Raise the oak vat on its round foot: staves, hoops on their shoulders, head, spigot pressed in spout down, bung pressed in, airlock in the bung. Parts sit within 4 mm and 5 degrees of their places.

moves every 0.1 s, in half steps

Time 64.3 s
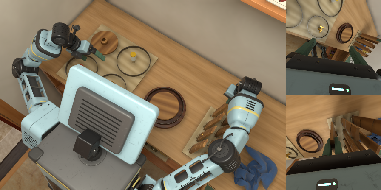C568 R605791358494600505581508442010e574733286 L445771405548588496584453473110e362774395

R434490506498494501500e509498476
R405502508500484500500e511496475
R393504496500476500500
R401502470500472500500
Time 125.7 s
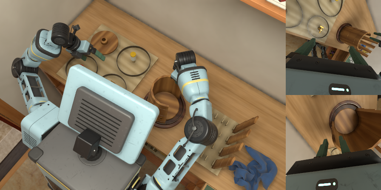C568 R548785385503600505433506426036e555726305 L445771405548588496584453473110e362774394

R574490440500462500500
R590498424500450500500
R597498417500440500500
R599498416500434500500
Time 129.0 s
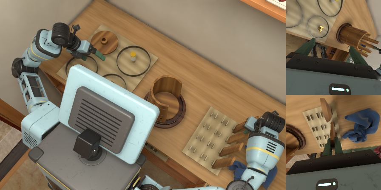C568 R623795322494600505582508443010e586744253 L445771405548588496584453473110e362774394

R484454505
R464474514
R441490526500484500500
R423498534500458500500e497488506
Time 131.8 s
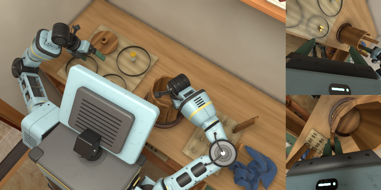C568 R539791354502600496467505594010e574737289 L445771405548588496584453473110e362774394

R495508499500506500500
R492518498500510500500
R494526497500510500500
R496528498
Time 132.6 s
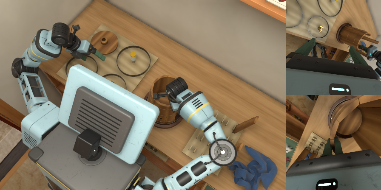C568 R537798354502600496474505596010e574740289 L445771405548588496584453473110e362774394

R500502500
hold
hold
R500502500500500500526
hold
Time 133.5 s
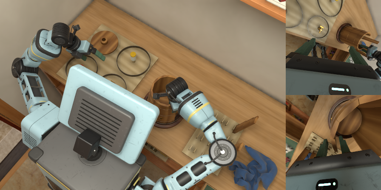C568 R537797354502600496473505596036e574739289 L445771405548588496584453473110e362774394

R502444503500502500500
R507440500500508500500
R525448495499518503500
R551468488499532505500
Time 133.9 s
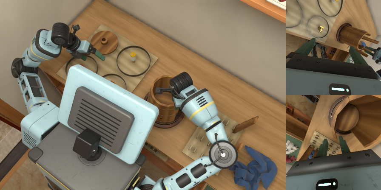C568 R541785354500600495483505598036e574734287 L445771405548588496584453473110e362773394

R577488480500548507500
R594496474499562510500e530506440
R599500474502570511500
R595500476502572511500
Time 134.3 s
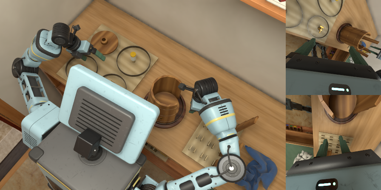C568 R561784349491600498529505596036e579736276 L445771405548588496584453473110e362774395

R589498478503572510500
R586500480504570507500
R585500482504570507500
R585500482507572508500e511506452
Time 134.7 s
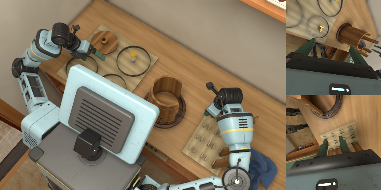C568 R580784344485599508574506567036e584739265 L445771405548588496584453473110e362774395

R585500482509572507500
R585498482510572506500
R587500481509572504500
R591500481508572502500
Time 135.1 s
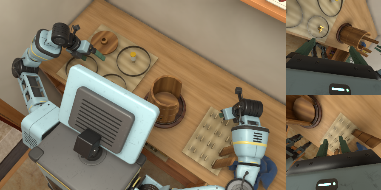C568 R598784340489597522598507520036e585741255 L445771405548588496584453473110e362774395

R595500481510572501500
R599500479512572500500e502502471
R604500476511570498500
R609498475510568497500
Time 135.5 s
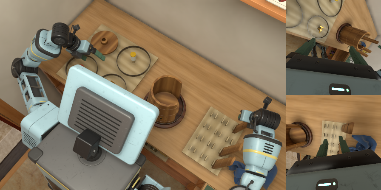C568 R617783336501595531596508474036e586742249 L445771405548588496584453472110e362773394

R596514482507558496500
R571528495505544497500
R542546508502526496500
R521556516501510497500
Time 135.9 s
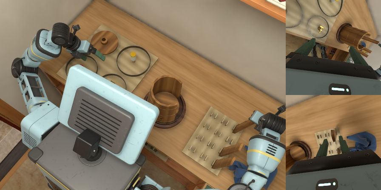C568 R634791335514594533582508443036e586745251 L445771405548588496584453473110e362773394

R509558520
R508556521
R505542516
hold
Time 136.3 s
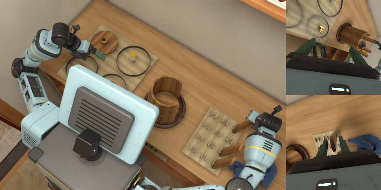C568 R636801339514594533582508443036e587749255 L445771405548588496584453473110e362773394

R500502500
hold
hold
R500502500500500500464
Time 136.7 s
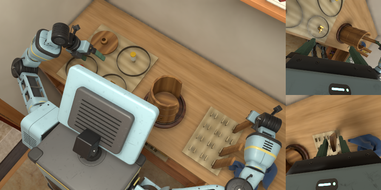C568 R635801339514593533582508443035e587749255 L445771405548588496584453473110e362773394

hold
hold
hold
hold
hold
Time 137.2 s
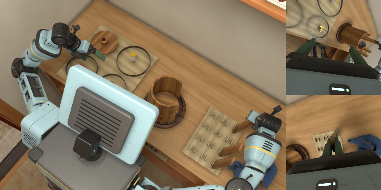C568 R635801339514593533582508443010e587749255 L445771405548588496584453473110e362773394

R500488500
R500466500
R500448500e496474505
R498444501
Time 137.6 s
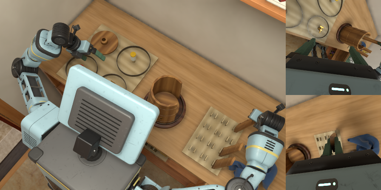C568 R636793339514593533582508443010e587747255 L445771405548588496584453473110e362773394

R486454504
R464470510
R448488514500490500500
R441496519500472500500
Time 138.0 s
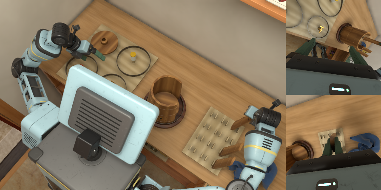C568 R627788341513593533585507447010e586743254 L445771405548588496584453473110e362773394

R439500522500454500500
R437502523500440500500
R437502523500430500500
R441500521500428500500
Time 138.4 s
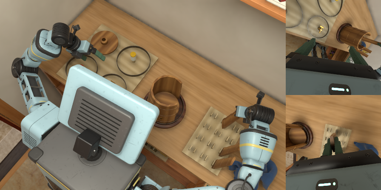C568 R614788346497593535599506491010e586745254 L445771405548588496584453473110e362773394

R443500522500428500500e497500527
R445500521500428500500
R446500518500428500500
R446502515500428500500
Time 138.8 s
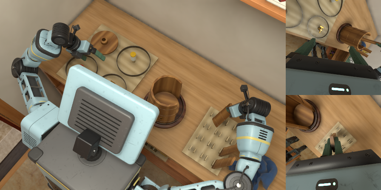C568 R603789349482594530593506537010e586746261 L445771405548588496584453473110e362773394

R446502515500428500500
R448500514500428500500
R447500513500428500500
R447500513500428500500
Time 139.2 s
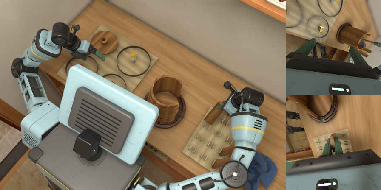C568 R590789353468594514555506583010e584747271 L445771405548588496584453473110e362773394

R446500511500428500500e484494547
R446500511500428500500
R447500508500428500500
R446500507500430500500
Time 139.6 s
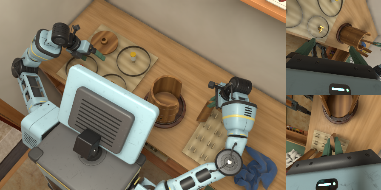C568 R580789355465594498510506599010e580746281 L445771405548588496584453473110e362773394

R446500507502430499500
R444500508500428500500
R441502507500428500500
R440502508500428500500e476492538
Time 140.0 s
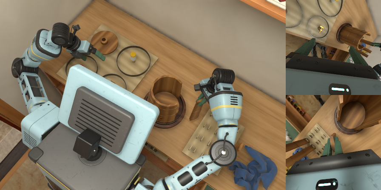C568 R566790356473594480452505588010e576746290 L445771405548588496584453473110e362773394

R435500508500434500500e474482534
R431500509500444500500e473476532
R429502510500460500500e476482526
R430502511e481492523
